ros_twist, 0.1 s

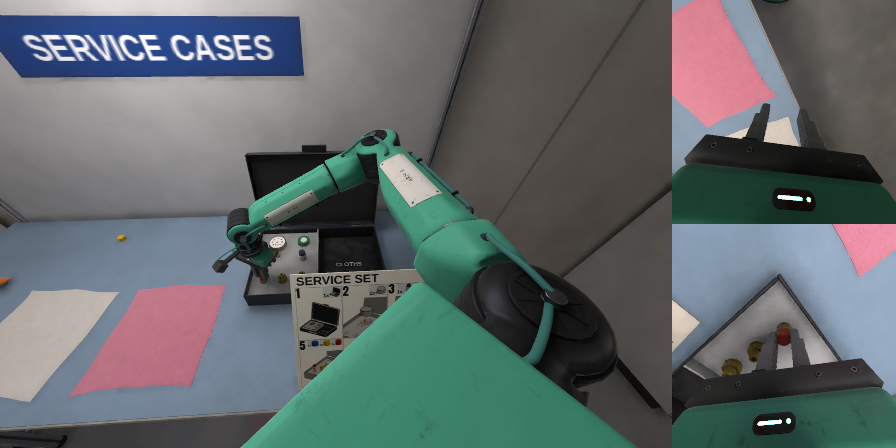R 573 -135 73, 0 0 -100, 91 42 0, 19. L 546 359 210, 0 0 -100, -30 95 0, 40. Base. Head -40 43. Camera 119 -52 665, 56 -47 -68, -64 -76 0

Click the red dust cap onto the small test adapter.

right_twist: {linear: {x: 0.000, y: 0.000, z: 0.000}, angular: {x: 0.00, y: 0.00, z: 0.00}}
right_gripper: {position: 0.011}
left_twist: {linear: {x: 0.000, y: 0.000, z: 0.000}, angular: {x: 0.00, y: 0.00, z: 0.00}}
left_gripper: {position: 0.040}
cmd_vel: {linear: {x: 0.000, y: 0.000}, angular: {z: 0.00}}
head: {pan: 0.00, tilt: 0.00}
